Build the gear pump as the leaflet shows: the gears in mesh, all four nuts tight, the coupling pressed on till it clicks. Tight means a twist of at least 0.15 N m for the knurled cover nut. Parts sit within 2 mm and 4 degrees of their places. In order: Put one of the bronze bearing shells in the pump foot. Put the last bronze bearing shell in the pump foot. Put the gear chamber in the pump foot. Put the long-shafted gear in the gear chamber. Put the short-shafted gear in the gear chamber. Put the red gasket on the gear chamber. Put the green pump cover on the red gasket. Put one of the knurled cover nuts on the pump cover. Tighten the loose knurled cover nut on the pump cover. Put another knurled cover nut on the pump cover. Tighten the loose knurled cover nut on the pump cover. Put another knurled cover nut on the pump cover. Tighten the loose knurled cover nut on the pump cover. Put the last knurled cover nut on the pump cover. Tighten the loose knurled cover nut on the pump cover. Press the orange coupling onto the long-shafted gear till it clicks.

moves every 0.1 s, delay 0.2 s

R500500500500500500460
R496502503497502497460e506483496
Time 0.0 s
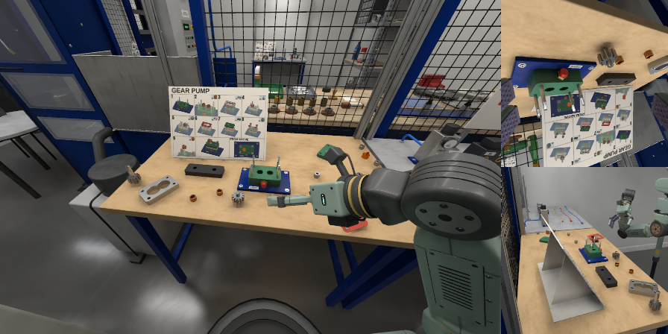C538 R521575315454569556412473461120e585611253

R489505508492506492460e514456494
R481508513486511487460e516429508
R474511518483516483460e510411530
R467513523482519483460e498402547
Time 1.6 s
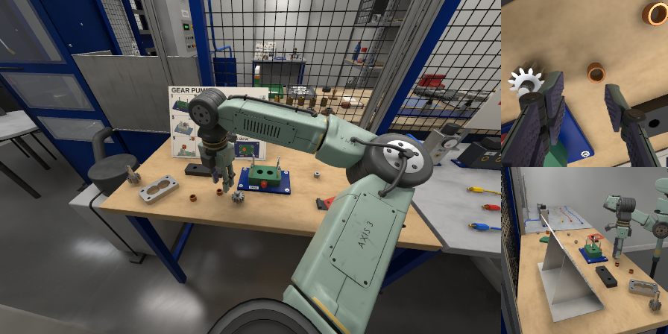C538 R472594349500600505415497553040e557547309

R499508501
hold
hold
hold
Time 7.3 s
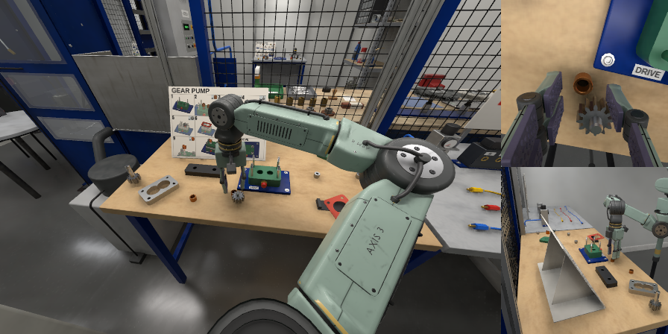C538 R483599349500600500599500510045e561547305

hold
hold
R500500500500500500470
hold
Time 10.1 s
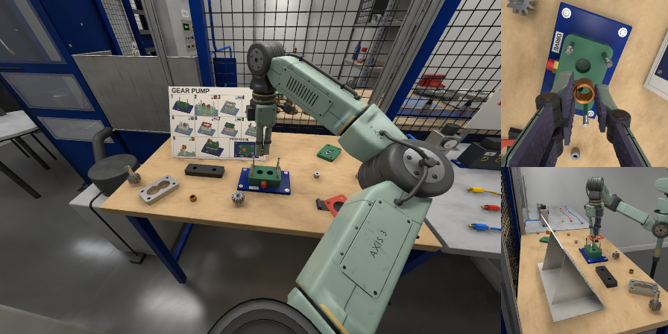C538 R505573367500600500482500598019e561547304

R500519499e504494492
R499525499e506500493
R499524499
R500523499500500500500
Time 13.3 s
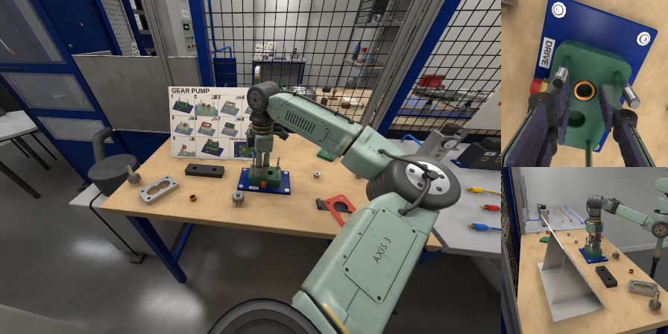C538 R505594366500600500483500598029e566553302

R500463500e492481499
R497456499502500500511e491477497
R485463495510502501500e498480491
R470479490519505502500e506486484
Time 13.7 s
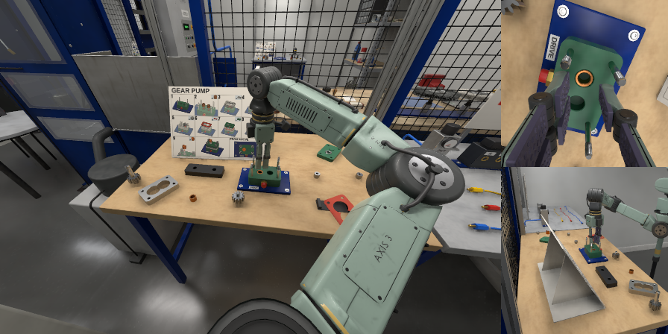C538 R505583366500600500483500599029e564549302

R460500486523506504500e511495483
R454513484522506505500e509509494
R453519483516506507500e503519509
R452521483509506507500
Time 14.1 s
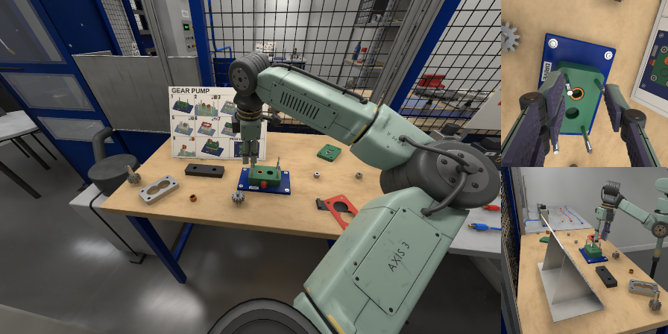C538 R493577362497597526489474596040e565543297

R452520482502506507500
R453520481496506506500
R453521481490506504500e469496528
R453521481485506500500e460493532
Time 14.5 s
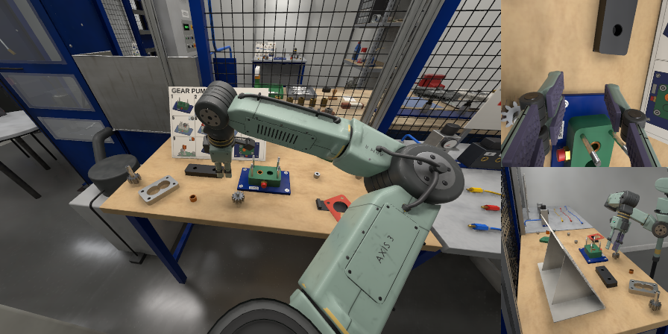C538 R473585354492593536501463593040e563548303

R456520481479506497500e451494534
R460519481476506495500
R471518487481504495500
R482517492489502497500
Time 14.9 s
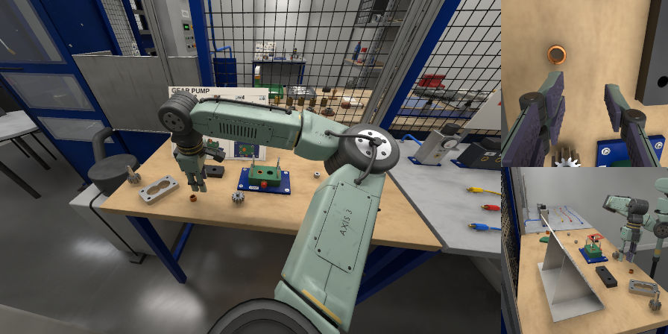C538 R455593347496599514510486599040e547545315

R494511497496501499500
R498505499
hold
R500500500500500500500
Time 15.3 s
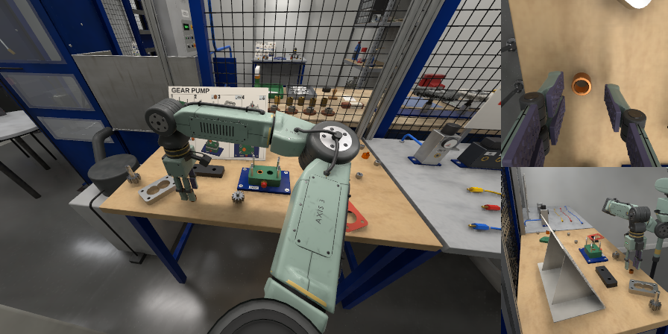C538 R448599343500600500513500599040e536547323

R500501500
R500508499
R500514497500500500490
R500511498
R500504499
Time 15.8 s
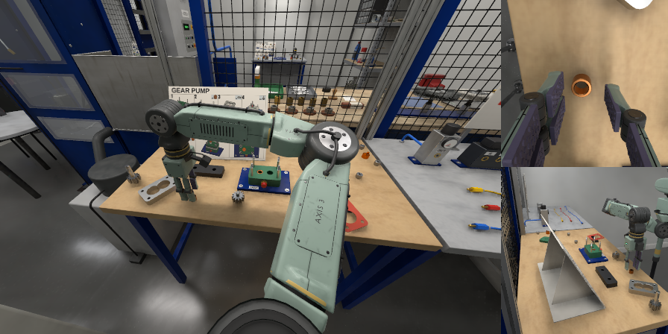C538 R448600343500600500513500599040e536548323

hold
R500500500500500500470
hold
hold
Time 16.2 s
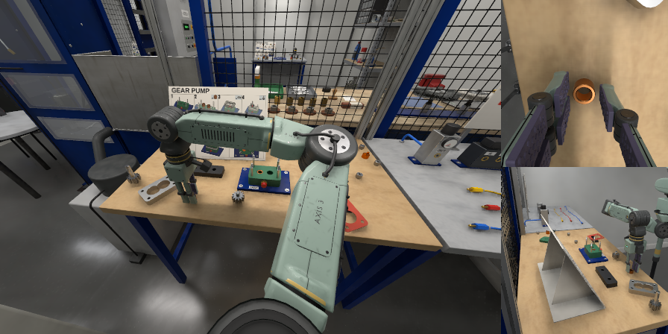C538 R448603343500600500513500599030e536550323

hold
hold
hold
R500498500
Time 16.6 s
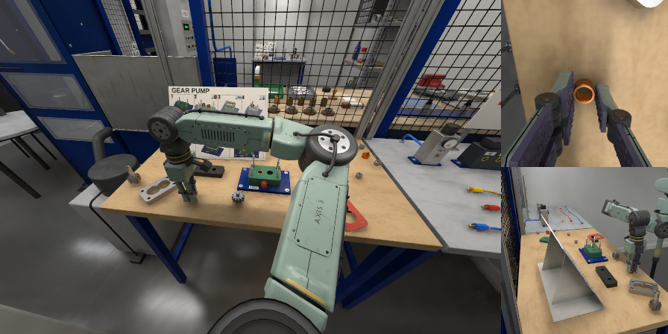C538 R448603343500600500513500599020e536550323

R501488500e500492497
R504476501502500501500e503486493
R516470506509502503500e520487484
R530471512517504506500e537503480
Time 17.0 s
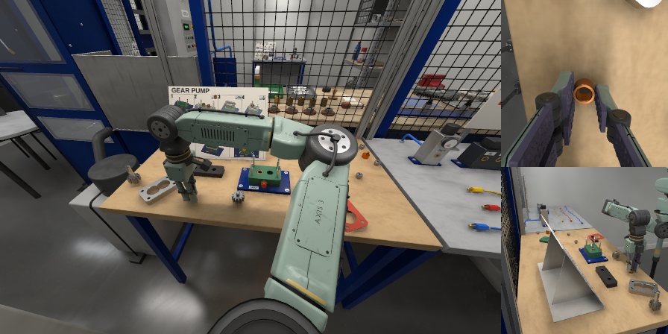C538 R448602343500600500513500599020e536549323

R541474516521506507500e549510473
R546476517520506507500e550509467
R547478517516506504500e543504465
R547479516511506502500e535503467
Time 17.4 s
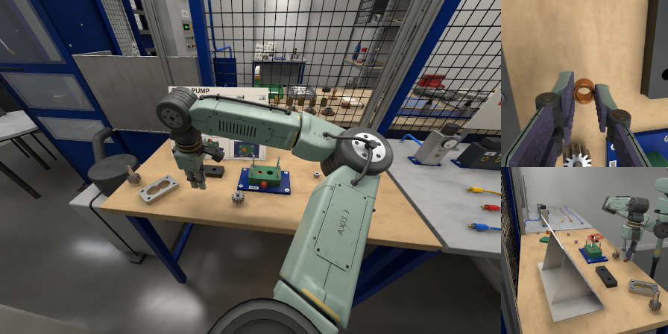C538 R459590347493598520518481597020e549548315

R548479517507507500500
R549480516502507498500
R549484516497507497500e514496480
R550488516492507497500e510491481
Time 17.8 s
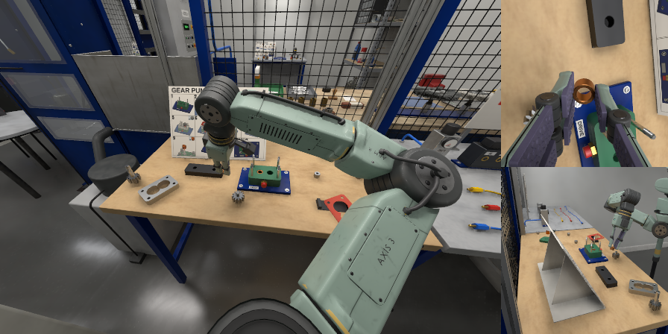C538 R479580354492592538528466590020e565550301

R552495516485507498500e504492490
R549502515479506499500e498498502
R543510513478505499500e495502509
R533516509481504499500e494505511
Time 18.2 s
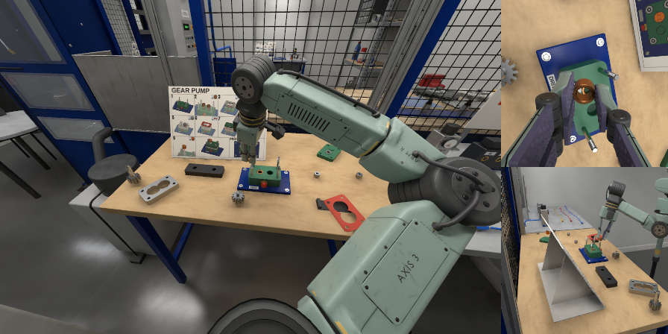C538 R499575361498596528535474590020e570548294

R520520505487503499500e497507508
R510524503493502499500e500504502
R503524501e503503498
R501522500e504506498
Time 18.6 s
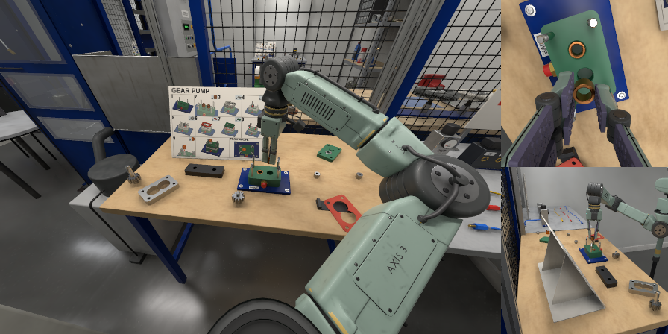C538 R514581365499600501541499591020e568550298

R499513500
hold
R499500500
hold
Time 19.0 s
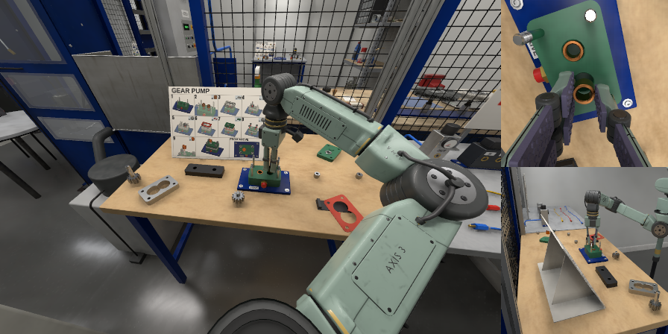C538 R515590365500600500541500591020e569552297

hold
R500501500
R500503500
R500504500
R500504499
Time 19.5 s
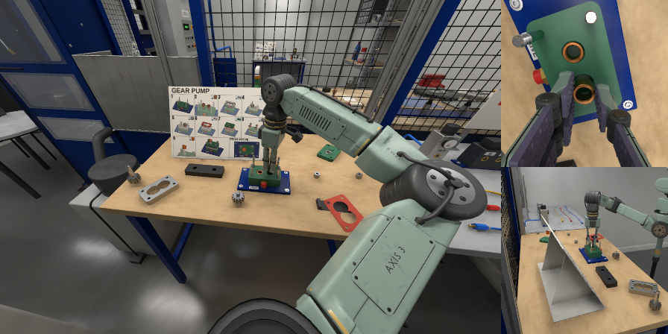C538 R514590365500600500541500591020e569552297

R500504499
R500504500
R500505501
R500505500
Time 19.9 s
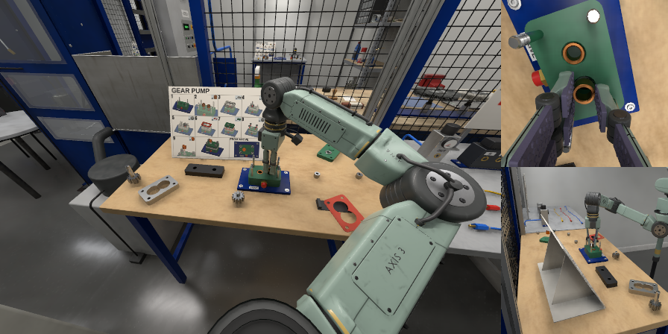C538 R514592365500600500541500591020e570553297

R500506500
R500505500
hold
hold
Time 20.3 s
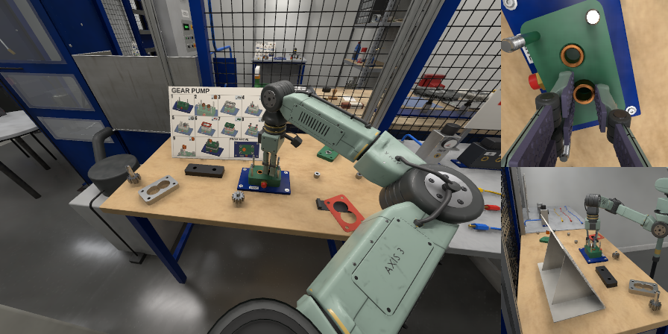C538 R514594365500600500541500591020e570554297

hold
R500500500500500500514
R500500500500500500509
hold
R500500500
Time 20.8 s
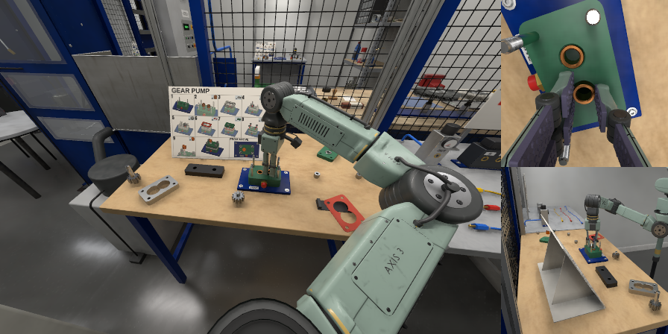C538 R514594365500600500541500591020e570555297

hold
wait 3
R500487500
R499473500500499500540e495485499
R493459499503497500540e492478499
